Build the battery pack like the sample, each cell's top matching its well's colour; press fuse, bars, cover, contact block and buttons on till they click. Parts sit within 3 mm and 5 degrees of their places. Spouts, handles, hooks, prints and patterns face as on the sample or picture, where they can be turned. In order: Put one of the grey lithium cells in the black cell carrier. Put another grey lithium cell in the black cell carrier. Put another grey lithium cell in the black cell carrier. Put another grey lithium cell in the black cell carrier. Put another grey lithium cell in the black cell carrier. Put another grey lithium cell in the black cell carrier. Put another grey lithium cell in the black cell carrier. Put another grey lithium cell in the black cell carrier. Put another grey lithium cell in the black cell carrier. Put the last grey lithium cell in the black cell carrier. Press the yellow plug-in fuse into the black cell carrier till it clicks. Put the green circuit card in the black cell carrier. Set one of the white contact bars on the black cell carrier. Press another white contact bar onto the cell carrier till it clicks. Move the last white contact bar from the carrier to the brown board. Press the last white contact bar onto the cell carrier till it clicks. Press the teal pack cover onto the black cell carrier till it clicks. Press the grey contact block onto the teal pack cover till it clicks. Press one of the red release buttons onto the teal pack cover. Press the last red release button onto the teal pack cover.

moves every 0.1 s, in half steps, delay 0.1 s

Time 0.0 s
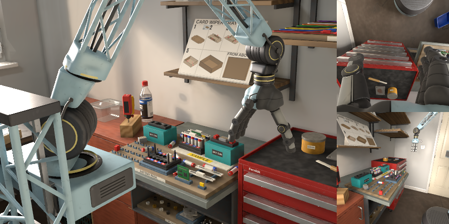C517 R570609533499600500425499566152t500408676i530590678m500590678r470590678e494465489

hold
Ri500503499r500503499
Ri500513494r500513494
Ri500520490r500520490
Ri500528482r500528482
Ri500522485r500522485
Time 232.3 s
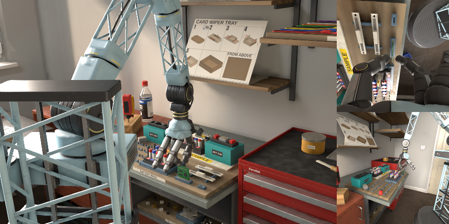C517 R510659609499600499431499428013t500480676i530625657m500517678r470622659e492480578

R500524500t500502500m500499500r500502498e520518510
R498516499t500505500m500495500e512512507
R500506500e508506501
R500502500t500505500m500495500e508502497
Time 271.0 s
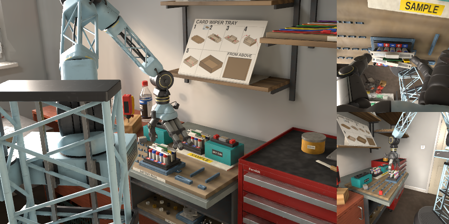C517 R493655651499600499572500431107t500430676i530623659m500561678r470624657e427498613

Rt500508499m500495500
Rt500509500m500495500
Rt500509500m500497500
Rt500509500
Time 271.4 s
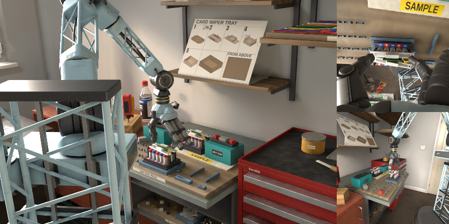C517 R493655651499600499572500431090t500439676i530623659m500552678r470624657e427498613

Rt500501500m500494500
Rt500513499i500499501m500474496r500496503
R500502500498502499500t500499500i500502498m500499500r500500499
R500508500t500502500m500506500r500501499
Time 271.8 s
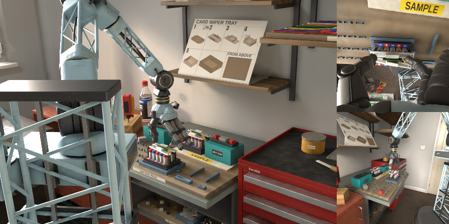C517 R493655651499600499572500431067t500447676i530622659m500538677r470622659e427498613

R498514499t500504500m500509501
R500514500501500498500t500502500i500503497m500506500
R500514500t500501500m500503500
R500518500
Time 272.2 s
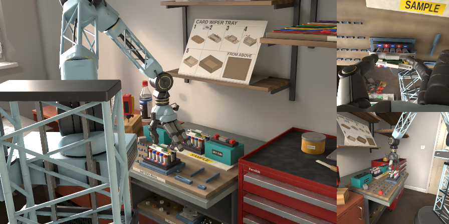C517 R492657651500600499572499430075t500448676i530622659m500547677r470625657e426500615

R500522500m500504501
R501526498
R500532500m500504502
R500538500t500500501m500505502
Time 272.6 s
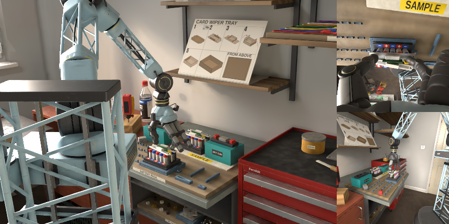C517 R492657651500600500572500430075t500448675i530622659m500547676r470625657e427500615

R500542500m500505503
Rm500506503
R500538500m500506504
R500530500t500500502m500507504
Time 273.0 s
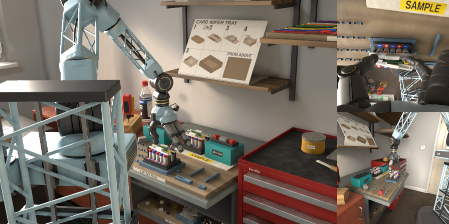C517 R492657651500600500572500430075t500448675i530622659m500547676r470625657e427500615

R500522500
R500514500m500508504
R501506498
R503498499m500509503
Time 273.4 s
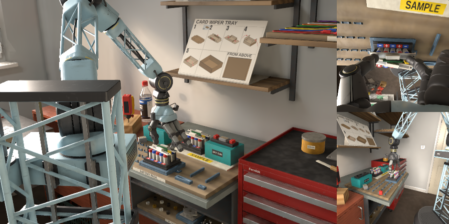C517 R492657651500600499572499430074t500449676i530622659m500547679r470625657e426500614

R503494499m500509501
Rt500500499
Rt500500499m500499498
Rm500498498
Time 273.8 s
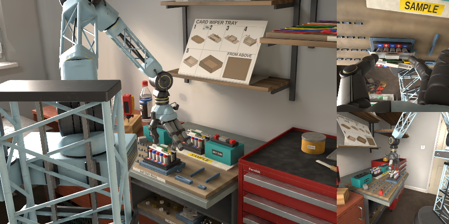C517 R493656651501600499572499430082t500449676i530622659m500554680r470625657e426499614

Rm500496498
Rm500497499
R498490499499500502500
R497470497499502502500m500499500e487486488
R493464491496508505500t500496500m500503500
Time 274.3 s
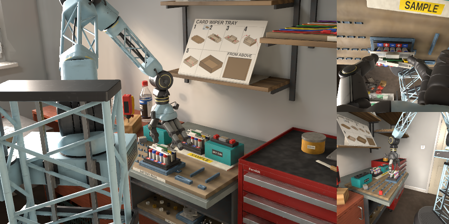C517 R492654651500600499572499430079t500448676i530622659m500551678r470625657e426499614

R483486482492514510500t500492500m500506500
R480514481490518513500t500489500m500510500
R479532478490518513500t500488500m500511500
R482530482491514511500t500488500m500512500
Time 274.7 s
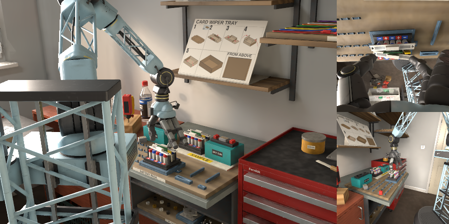C517 R489653647493600494563500423093t500441676i530622659m500557678r470625657e424498613

R491516490t500488500m500512500
R499504497497502501500t500487500m500512500
Rt500486500m500512500
R500500500t500487500m500511500
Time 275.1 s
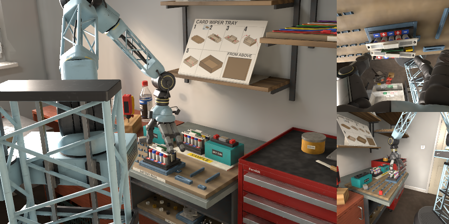C517 R487656645489599491560499420121t500427676i530622659m500572679r470625657e426501616

Rt500489500m500510500
Rt500492499
Rt500496499
hold
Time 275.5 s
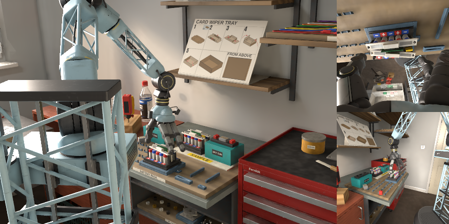C517 R487656645489599491560499420145t500415676i530622659m500584679r470625657e426501616

R502504501t500499500
R502512501502500501500
R502520501
R500522500
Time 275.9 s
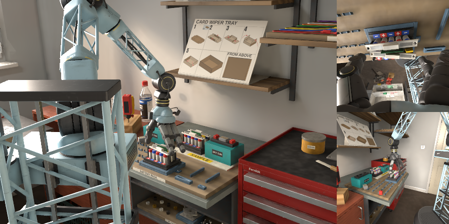C517 R487658645489599491560500420146t500414676i530622659m500584679r470625657e426502616

R500518500t500504500i500502498m500498499
R500510500t500506500m500496499
hold
Rt500503500i500503497m500495500
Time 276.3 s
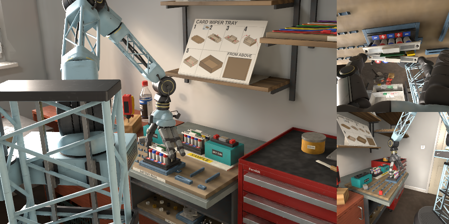C517 R487661645488599491560500420139t500418676i530621660m500581678r470625657e428504618

Rt500502500m500494500
Rt500502500m500494500
Rt500503500m500494500
Rt500504501m500491502
R500500500t500520503i500501499m500465502r500495505
R500498500503500499500t500537503i500497502m500441496r500493506
